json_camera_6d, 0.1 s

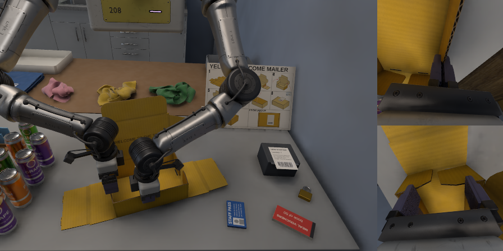R -245 163 735, -6 80 59, -32 -58 75, 86. L -123 217 712, -7 81 59, 33 57 -75, 2. Base. Camera 664, 6 -81 -59
{"right": {"position": [-0.245, 0.163, 0.735], "rotation": [-0.945, 0.147, -0.292, -0.322, -0.576, 0.751], "gripper": 0.086}, "left": {"position": [-0.123, 0.217, 0.712], "rotation": [0.941, -0.144, 0.308, 0.333, 0.573, -0.749], "gripper": 0.002}, "base": [0.000, 0.000, 0.000]}

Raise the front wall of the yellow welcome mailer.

{"right": {"position": [-0.242, 0.175, 0.733], "rotation": [-0.945, 0.148, -0.292, -0.322, -0.574, 0.753], "gripper": 0.086}, "left": {"position": [-0.123, 0.217, 0.714], "rotation": [0.944, -0.145, 0.297, 0.324, 0.577, -0.750], "gripper": 0.000}, "base": [0.000, 0.000, 0.000]}
